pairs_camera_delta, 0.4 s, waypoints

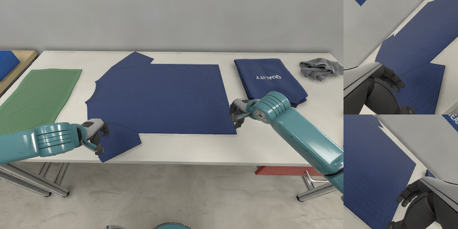R 253 21 660, 0 62 78, 2 -78 62, 45, tips 15 17 124, 21 76 125, 4 77 125. L -248 95 590, 0 62 78, -2 78 -62, 44, tips 15 -18 124, 21 -77 125, 4 -77 125. Base. Head 0 52. Camera 1394, 0 -62 -78

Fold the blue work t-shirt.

R: position x=-4 y=+10 z=+13 rotation rx=+0.1 ry=+0.0 rz=+0.0 grip=-1 thumb thumb_x=+0 thumb_y=-1 thumb_z=+0 index index_x=+0 index_y=+0 index_z=+0 middle middle_x=+0 middle_y=-1 middle_z=+0 | L: position x=-2 y=+18 z=+16 grip=-1 thumb thumb_x=-1 thumb_y=+0 thumb_z=+0 index index_x=+0 index_y=+1 index_z=+0 middle middle_x=+0 middle_y=+0 middle_z=+0
